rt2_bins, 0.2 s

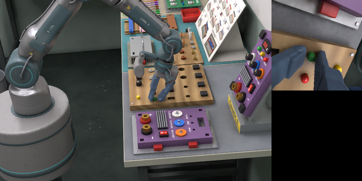R 483 -148 839, -31 9 -95, -90 28 32, 20. Base. Camera 1 -1546 1827, 24 81 -54, 94 -33 -7

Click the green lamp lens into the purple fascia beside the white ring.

0 129 127 126 128 128 128 196 128 128 128
